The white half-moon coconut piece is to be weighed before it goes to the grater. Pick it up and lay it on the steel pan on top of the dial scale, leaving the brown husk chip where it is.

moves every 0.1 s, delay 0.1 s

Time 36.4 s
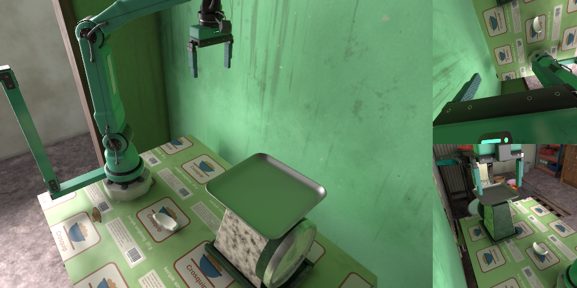C535 R497581454500600500422500437110

hold
R498504498
R495510494500499500500
R490520486500498500500
R484531479500496500500
R479541473500496500500
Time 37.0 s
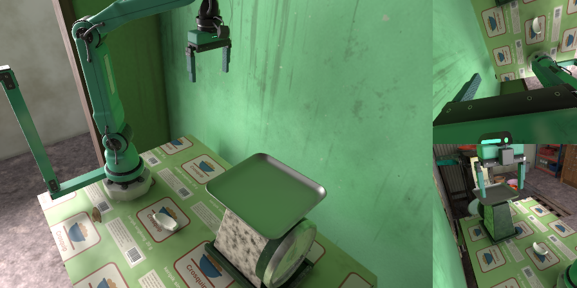C535 R495585452500600500423500436110

R476549469500496500496
R474553466500496500500
R473555465500496500490
R473555466500495500500
R474556467500495500492
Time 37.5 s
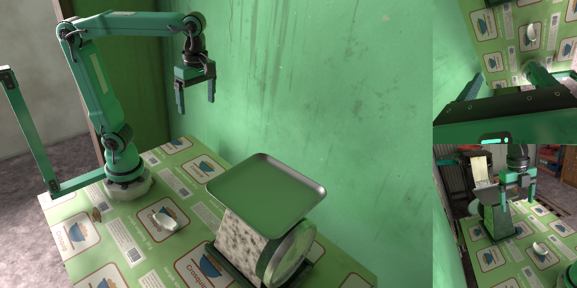C535 R485605439500600500427500432100

R474557467500496500500
R475557468500496500492
R475558468500496500500
R476558469500496500492
R477559470500496500500
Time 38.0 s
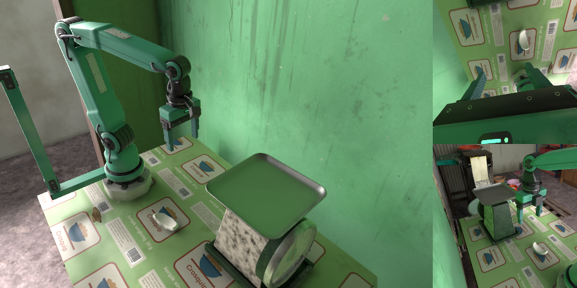C535 R475628426500600500431500428076

R478560471500496500494
R478561473500496500500
R479562474500495500495
R481563476500495500500
R483565478500496500500
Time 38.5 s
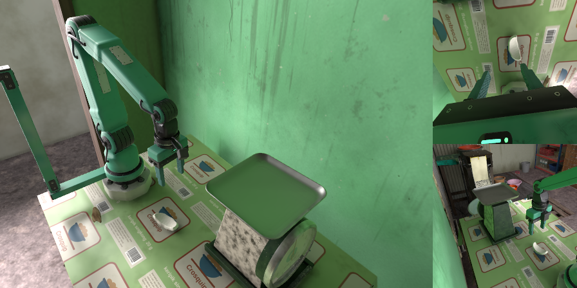C535 R467653414500600500436500423065

R486563482500496500500
R490559486500496499500
R493548491499496499500
R496536495499497499500
R498523498500497500500
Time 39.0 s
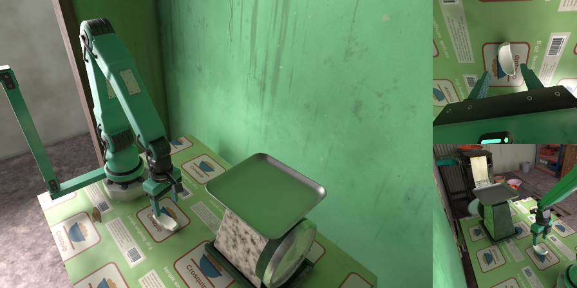C535 R462676408500600500440500420065

hold
R500505500500499500500
hold
hold
hold
R500508500500500500495
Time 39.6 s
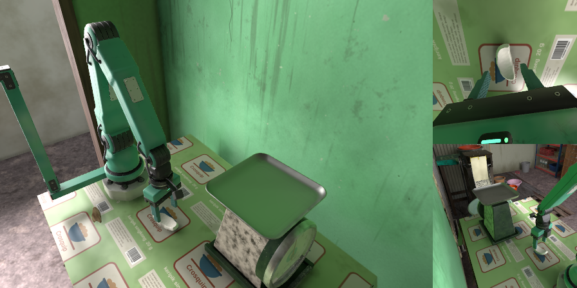C535 R461680408500600500442500419065

R500517500
R500527500500500500494
R500531500500501500495
R500529500
R500522500
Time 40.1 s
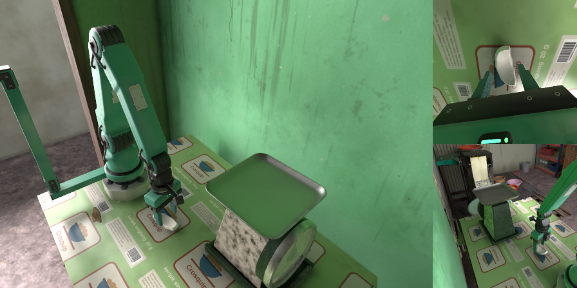C535 R461687408500600500442500419055

R500513500
hold
R500503500
R500501500500500500494
hold
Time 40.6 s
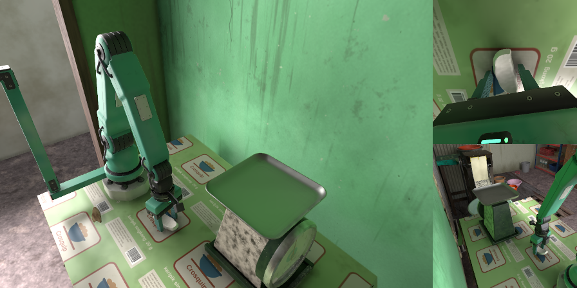C535 R462693408500600500441500419055

R500500500500500500494
R500500500500500500494
R500500500500500500494
hold
R500500500500500500494
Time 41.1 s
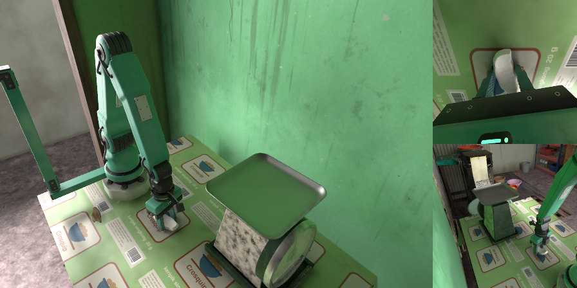C535 R461693408500600500441500419043

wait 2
R501491500
R501481500
R502464499
R502449499
R504437498
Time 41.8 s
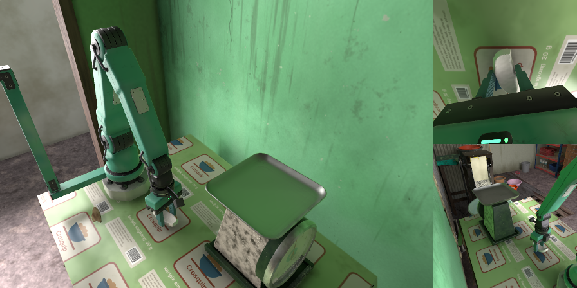C535 R462686408500600500441500419043

R505430498
R508428497
R510427496
R513427494
R517427492
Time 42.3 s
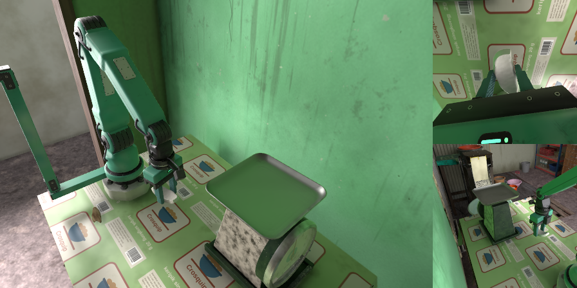C535 R465658406500600500441500419043

R521429490
R526431488
R532435485
R538439482
R545446479
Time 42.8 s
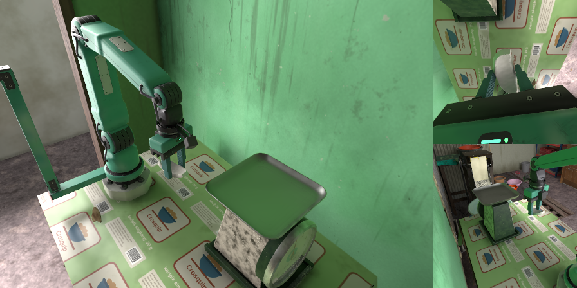C535 R474630402500600500441500419043

R552454476
R558464473
R563474471
R566486470
R568496469
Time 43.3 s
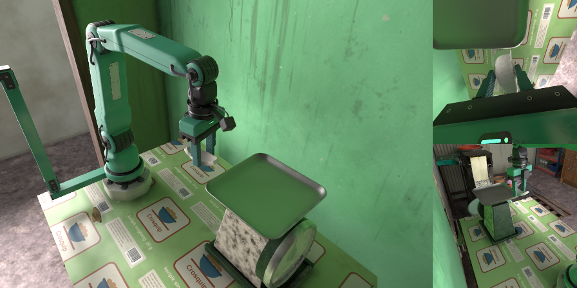C535 R496614392500600500441500419043

R567505469
R565512470
R559516473
R551518477
R538516483
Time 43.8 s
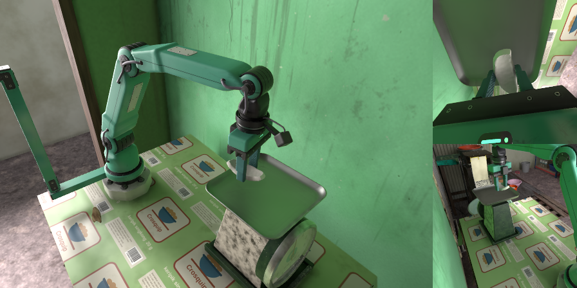C535 R521616380500600500441500419043

R527512488
R515507493
hold
hold
R501501499
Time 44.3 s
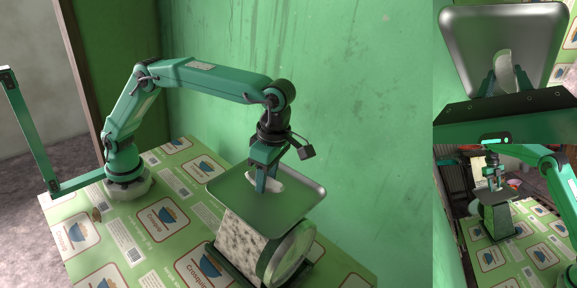C535 R530620376500600500441500419043

hold
hold
R500507500
R500514500
R500518500
R500516500
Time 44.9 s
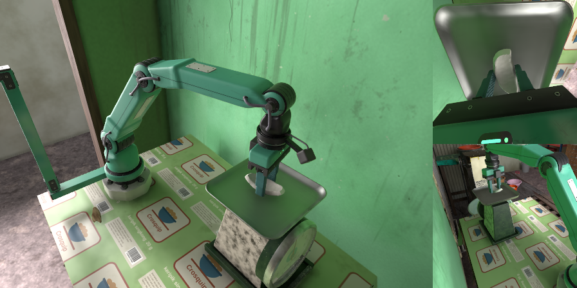C535 R530623376500600500441500419043

R500511500
hold
hold
hold
R500501500500500500530
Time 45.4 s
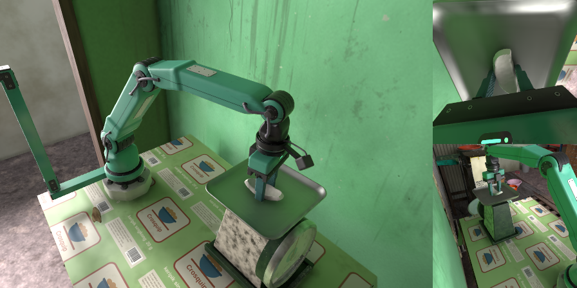C535 R530626376500600500441500419043

hold
hold
hold
hold
hold
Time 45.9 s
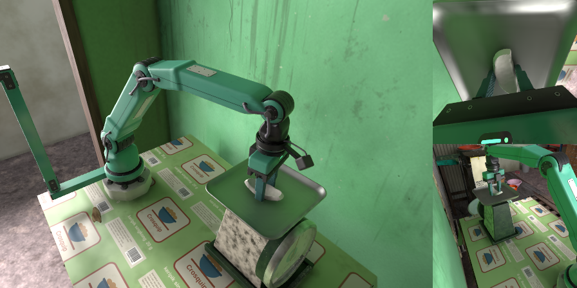C535 R530626376500600500441500419046

hold
hold
R500499500
R500494500
R500486500
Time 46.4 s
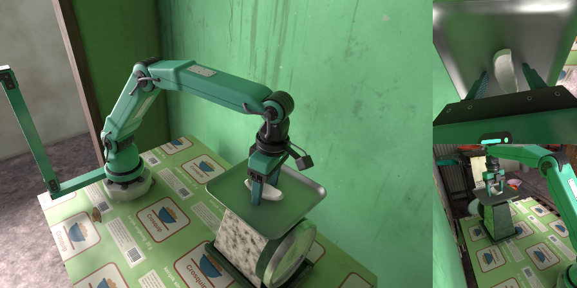C535 R530626376500600500441500419073

R500473500
R500462500
R500454500
R500453500
R500461500
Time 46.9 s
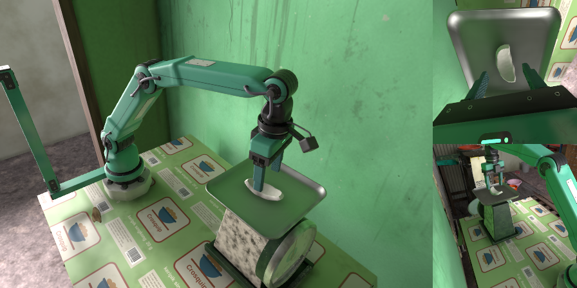C535 R530613376500600500441500419073

R500471500
R500483500
hold
hold
hold
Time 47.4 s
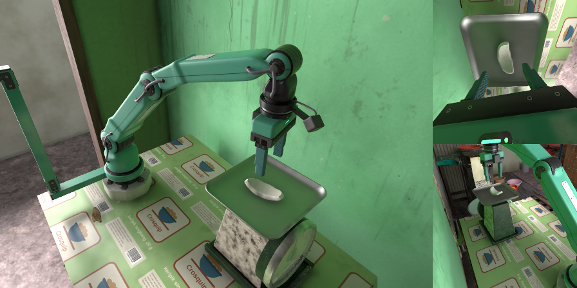C535 R530604376500600500441500419073

hold
hold
hold
hold
hold
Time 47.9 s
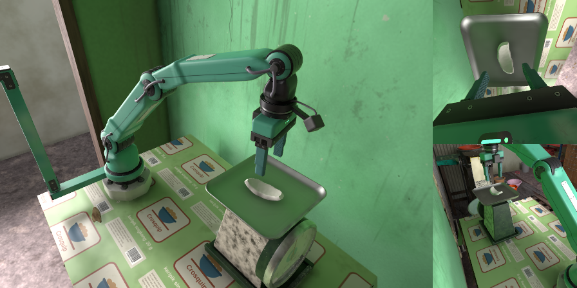C535 R530604376500600500441500419073

hold
hold
hold
hold
hold
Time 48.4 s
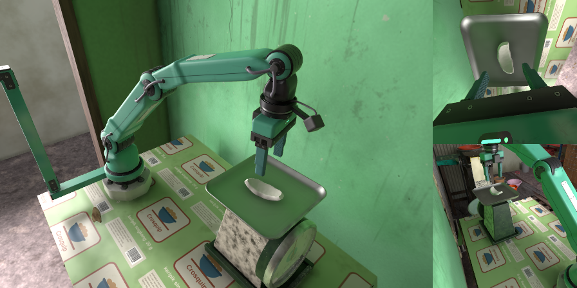C535 R530604376500600500441500419073

done
